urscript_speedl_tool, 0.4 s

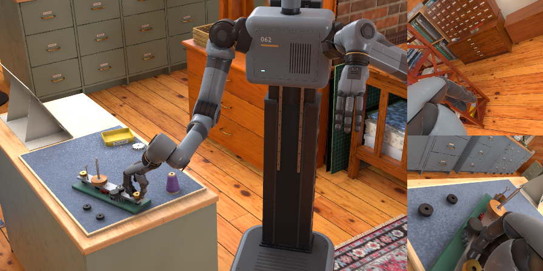R -252 1023 1603, 1 100 0, -84 0 54, 20, tips 17 29 123, 25 65 124, 6 66 124, -13 40 64. L 352 652 1367, 1 100 0, 28 0 96, 96, tips 17 13 122, 29 -106 123, 6 -107 125, -18 -107 121. Base. Camera 1094, -1 45 89, 100 3 0

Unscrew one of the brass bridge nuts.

speedl(in_tool([-0.001, 0.001, 0.003, 0.00, 0.01, -1.78]), a=5) # right
rq_move(244) # right
set_thumb([0.000, 0.000, 0.000]) # right
set_index([0.000, 0.000, 0.000]) # right
set_middle([0.000, 0.000, 0.000]) # right
set_ring([0.000, 0.000, -0.010]) # right
speedl(in_tool([0.000, 0.000, 0.000, 0.00, 0.00, 0.00]), a=5) # left
rq_move(0) # left
set_thumb([0.000, 0.000, 0.000]) # left
set_index([0.000, 0.000, 0.000]) # left
set_middle([0.000, 0.000, 0.000]) # left
set_ring([0.000, 0.000, 0.000]) # left
set_base([0.000, 0.000, 0.000])
